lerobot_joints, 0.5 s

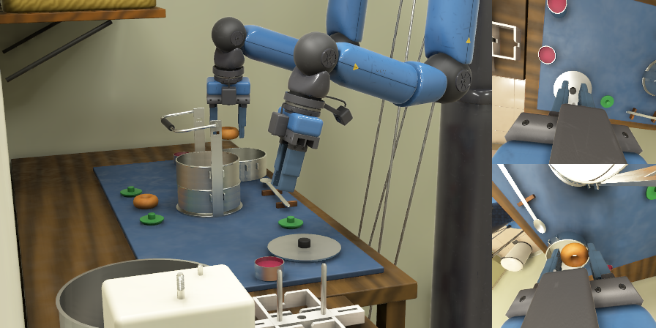R joints -15 1 107 -8 -110 -63, 421 -154 137, -1 -14 -99, 97 -24 3, 52. L joints 16 -3 112 4 -95 -15, 455 304 146, 26 0 -97, -1 -100 0, 22. Torso joints 843. Base. Camera 905 1519 523, -29 -92 -26, -95 30 -1
{"right_j1.pos": -15.2, "right_j2.pos": 0.7, "right_j3.pos": 107.5, "right_j4.pos": -8.1, "right_j5.pos": -110.5, "right_j6.pos": -63.3, "right_grip.pos": 55, "left_j1.pos": 15.6, "left_j2.pos": -3.2, "left_j3.pos": 112.3, "left_j4.pos": 4.1, "left_j5.pos": -94.7, "left_j6.pos": -15.2, "left_grip.pos": 23, "t1.pos": 842.8, "forward.pos": 0.0, "left.pos": 0.0, "turn_left.pos": 0.0}

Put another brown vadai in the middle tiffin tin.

{"right_j1.pos": -27.6, "right_j2.pos": 13.1, "right_j3.pos": 94.3, "right_j4.pos": -5.5, "right_j5.pos": -112.2, "right_j6.pos": -43.3, "right_grip.pos": 54, "left_j1.pos": 15.6, "left_j2.pos": -3.1, "left_j3.pos": 112.2, "left_j4.pos": 4.1, "left_j5.pos": -94.7, "left_j6.pos": -15.2, "left_grip.pos": 23, "t1.pos": 842.8, "forward.pos": -0.1, "left.pos": 0.0, "turn_left.pos": 0.0}
